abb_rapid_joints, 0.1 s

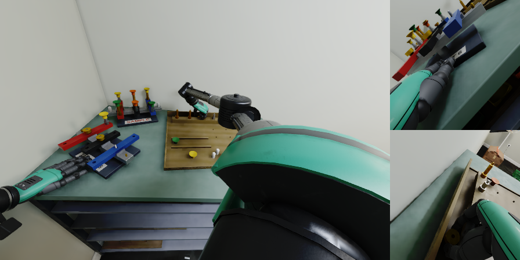R joints 85 62 -84 44 52 -93 126, 465 -708 886, 14 -16 -98, -75 -66 0, 12, tips 15 28 125, 15 67 126, 6 43 74, -10 40 66, -21 39 60. L joints 70 28 -79 79 96 -32 -39, 566 -55 829, 14 -29 -95, -32 89 -32, 30, tips 55 -104 74, 27 -145 95, 4 -154 102, -18 -145 97, -39 -120 89. Torso joints 235. Base. Head -55 31. Camera 111 -74 1302, 41 -70 -58, -81 -57 11
T_ROB_R: MoveAbsJ [85.0,62.0,-84.1,43.6,52.4,-92.6,125.7], vmax, fine, tool0;
T_ROB_R: g_MoveTo 11.9;
T_ROB_R: Set_thumb [15.2,28.2,125.1];
T_ROB_R: Set_index [15.3,66.7,125.8];
T_ROB_R: Set_middle [6.2,43.4,74.0];
T_ROB_R: Set_ring [-9.8,40.3,66.2];
T_ROB_R: Set_little [-21.5,38.9,59.7];
T_ROB_L: MoveAbsJ [70.1,28.0,-79.0,79.1,96.4,-32.0,-38.7], vmax, fine, tool0;
T_ROB_L: g_MoveTo 30.4;
T_ROB_L: Set_thumb [55.3,-104.1,74.0];
T_ROB_L: Set_index [27.1,-145.3,95.0];
T_ROB_L: Set_middle [4.3,-153.6,101.7];
T_ROB_L: Set_ring [-17.9,-145.1,97.3];
T_ROB_L: Set_little [-39.2,-120.1,88.8];
Set_torso [235.0];
Set_base [0.0,0.0,0.0];
Set_head [-55.0,31.5];

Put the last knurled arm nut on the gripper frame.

T_ROB_R: MoveAbsJ [85.0,61.9,-84.1,43.4,52.3,-92.5,125.6], vmax, fine, tool0;
T_ROB_R: g_MoveTo 0.0;
T_ROB_R: Set_thumb [15.2,34.2,123.1];
T_ROB_R: Set_index [15.3,60.7,123.8];
T_ROB_R: Set_middle [6.2,43.4,73.0];
T_ROB_R: Set_ring [-9.8,40.3,64.2];
T_ROB_R: Set_little [-21.5,38.9,58.7];
T_ROB_L: MoveAbsJ [70.4,27.7,-79.4,78.7,96.1,-32.4,-38.2], vmax, fine, tool0;
T_ROB_L: g_MoveTo 28.1;
T_ROB_L: Set_thumb [55.4,-104.0,74.0];
T_ROB_L: Set_index [27.1,-145.5,95.0];
T_ROB_L: Set_middle [4.3,-147.6,107.7];
T_ROB_L: Set_ring [-17.8,-144.3,98.2];
T_ROB_L: Set_little [-39.6,-122.9,84.9];
Set_base [-0.1,-0.1,0.0];
